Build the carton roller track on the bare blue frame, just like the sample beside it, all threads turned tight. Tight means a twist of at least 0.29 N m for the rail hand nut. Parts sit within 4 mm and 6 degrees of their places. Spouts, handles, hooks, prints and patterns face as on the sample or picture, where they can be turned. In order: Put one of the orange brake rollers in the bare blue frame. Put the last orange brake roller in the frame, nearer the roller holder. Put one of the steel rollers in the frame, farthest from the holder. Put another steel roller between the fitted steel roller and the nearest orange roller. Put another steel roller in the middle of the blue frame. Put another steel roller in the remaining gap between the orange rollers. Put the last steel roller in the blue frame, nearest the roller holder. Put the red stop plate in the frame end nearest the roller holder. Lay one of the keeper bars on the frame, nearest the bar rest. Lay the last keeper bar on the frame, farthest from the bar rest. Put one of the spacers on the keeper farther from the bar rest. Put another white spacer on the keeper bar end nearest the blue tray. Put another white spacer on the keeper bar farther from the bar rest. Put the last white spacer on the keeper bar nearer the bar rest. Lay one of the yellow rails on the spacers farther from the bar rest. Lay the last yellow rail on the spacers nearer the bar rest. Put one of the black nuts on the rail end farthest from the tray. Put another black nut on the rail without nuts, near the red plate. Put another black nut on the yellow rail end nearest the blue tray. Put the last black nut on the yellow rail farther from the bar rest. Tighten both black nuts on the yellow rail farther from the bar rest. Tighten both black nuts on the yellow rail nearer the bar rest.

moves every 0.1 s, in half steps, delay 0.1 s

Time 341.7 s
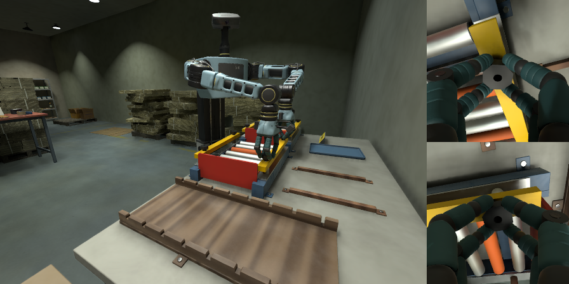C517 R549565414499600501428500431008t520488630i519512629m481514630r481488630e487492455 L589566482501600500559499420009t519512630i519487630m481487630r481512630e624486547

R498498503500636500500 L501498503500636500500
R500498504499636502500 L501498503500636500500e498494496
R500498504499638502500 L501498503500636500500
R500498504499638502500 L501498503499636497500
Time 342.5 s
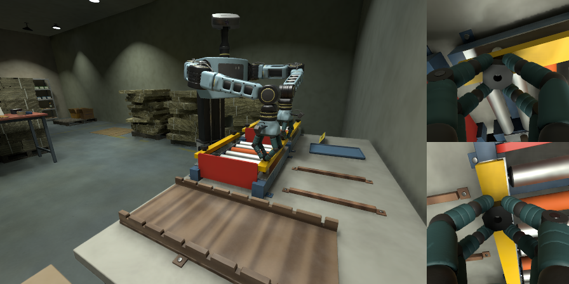C517 R549565414500600501438500579007t520488629i519511629m481514630r481488630e486493455 L589566482500600500414500448009t519512630i519487630m481487630r481512630e623486547

R500498504499638502500e512494500 L501498503501636498500
R500498504499636502500 L501498503498636499500
R500498504500636500500 L501498503498636499500
R498498503500636500500 L501498503500636500500
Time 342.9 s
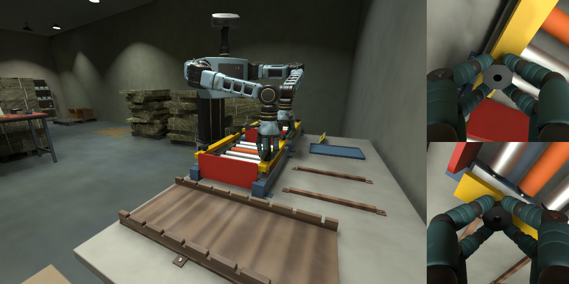C517 R549565414500600500512500599006t520489629i519511629m481514630r481488630e486492455 L589566482500600500403500524009t519512630i519487630m481487630r481512630e623486547

R498498503500638500500 L501498503500638500500
R498498503500638500500 L501498503500638500500e495494492
R498498503500636500500 L501498503498636499500
R498498503500636500500 L499498502498636499500
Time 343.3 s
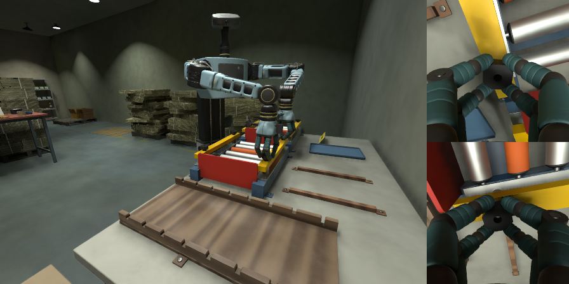C517 R549566414500600500579500561006t520489629i519511629m481514630r481488630e486492455 L589566482500600500448500586009t519512630i519487630m481487630r481512630e623485546

R498498503500636500500 L499498502501636498500
R498498503500638500500 L499498502501636498500
R498498503502620501500t499509496i500485493m500483492r500515493 L499498502501618498500t500494498i500510496m500510496r500491496
R498498503502586501500t499501499i500495498m500493497r500505497 L499496502500586500500t500501500i500500501m500501500r500500499
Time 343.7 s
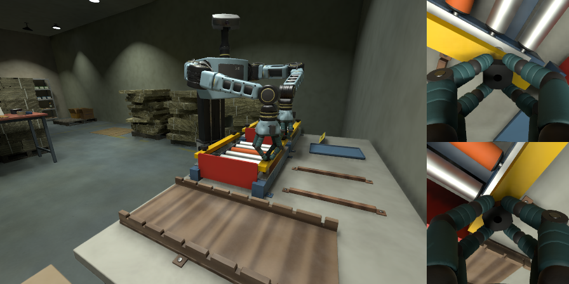C517 R549566414500600500599500489006t520489629i519511629m481514630r481488630e486493455 L589566482500600500522500598009t519513630i519487630m481487630r481512630e623485546

R498498503500550500500t499491501i500507501m500505500r500493501 L501498503500552500500t500502500i500498500m500498500r500502500
R498498503500524500500t499488501i500512501m500509501r500489501 L500498504t500504500i500496500m500496500r500503500
Rt499489501i500513501m500509501r500488501 Lt499507500i500493499m500492500r500508500
Rt499494501i500510501m500507501r500491501 Lt499509500i500491500m500490500r500510500
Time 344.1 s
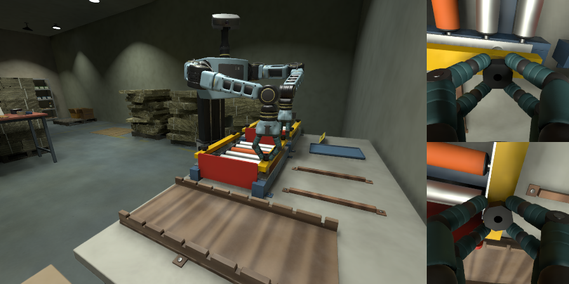C517 R549565414500600500594500467027t519478631i519521630m481521631r481479630e486493455 L589566482500600500543500590019t519517630i519482630m481483630r481516630e623485546

Rt500499501i500503501m500503501r500497501 Lt499506501i500494501m500493501r500507501
Lm500497501
R500498504500492500500t500501500r500501500 L499498502500492500500
R500498504500456500500i500499500m500499500 L499498502500456500500
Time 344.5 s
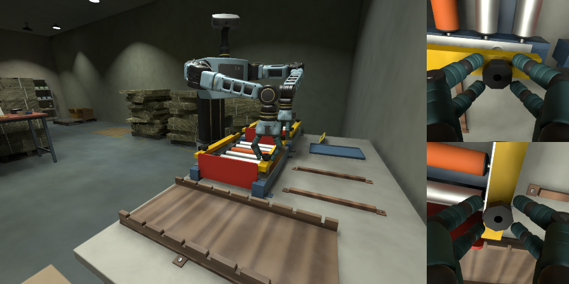C517 R549566414500600500595500468031t519477631i519524631m481524631r481476631e486493455 L589566482500600500543500591031t518523631i519476631m481477631r481523631e623485546

R498498503500414500500 L499498502499416502500
R498498503500382500500 L499500502499384502500
R499498502500368500500 L501500503499370502500
R501498503498366499500 L501500503500364500500e498498499
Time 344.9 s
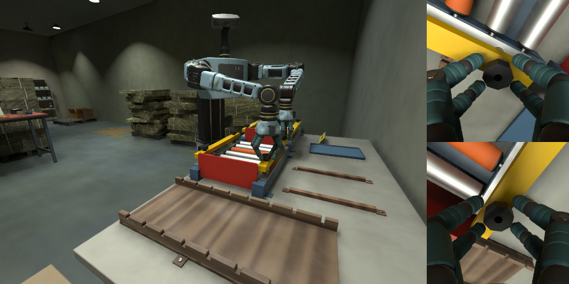C517 R549566414500600500599500514031t519477631i519524631m481523631r481476631e486493455 L589566482500600500498500600031t518523631i519476631m481477631r481524631e623485546

R501498503498364499500 L500498504500364500500
R500498504500364500500 L500498504500364500500
R498498503500364500500 L498498503498364499500
R500496504500364500500 L499498502497364501500
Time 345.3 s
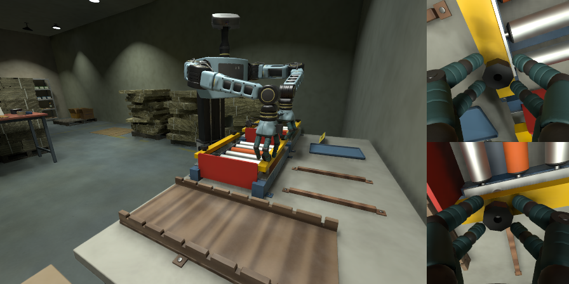C517 R549566414500600500552500585031t519477631i519524631m481523631r481476631e486493455 L589566482500600500421500562031t518523631i519476631m481477631r481524631e623485546

R498496503500364500500 L499500502499364502500
R500498504500364500500 L501500503499364502500
R499498502500362500500 L500500504500364500500e498498499
R501498503500362500500 L500498504500364500500
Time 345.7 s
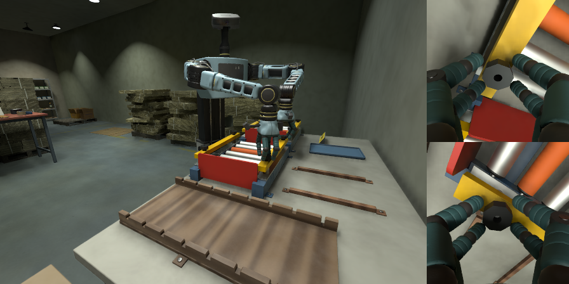C517 R549565414500600501486499599031t519477631i519524631m481523631r481476631e486493455 L589566482500600500400500498031t518523631i519476631m481477631r481524631e623486547

R499498502501364498500 L499498502500364500500
R498498503501364498500 L499500502499364502500
R498498503501364498500 L501500503499364502500
R500498504498364499500 L501498503500364500500
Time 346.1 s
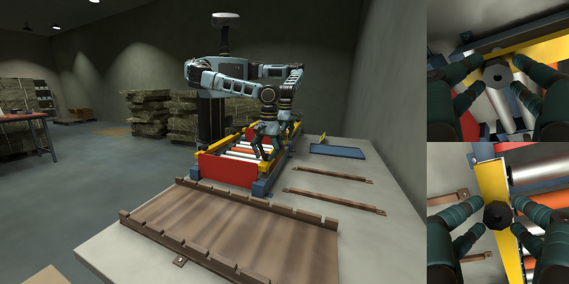C517 R549565414500600501420499560031t519477631i519524631m481523631r481476631e487492455 L589566482500600500431500428031t518523631i519476631m481477631r481524631e623486547

R500498504498364499500 L501498503500364500500e498500496
R500498504498364499500e508498498 L499498502500364500500
R499498502500364500500 L498498503500364500500
R499496502500364500500 L498498503500364500500
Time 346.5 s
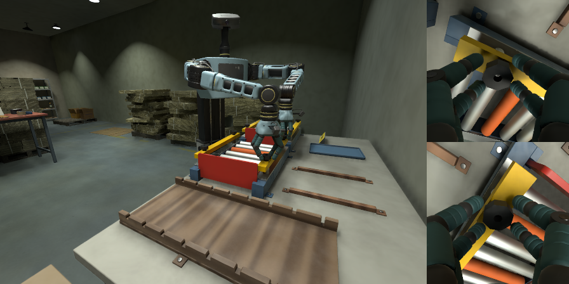C517 R549565414500600500403500476031t519477631i519524631m481523631r481476631e486492455 L589566482500600500512500401031t518523631i519476631m481477631r481524631e623486546

R498498503501362498500 L500500504499364502500
R500498504501362498500 L501500503499364502500
R500498504501364498500 L501500503499364502500
R500498504500364500500 L499498502500364500500
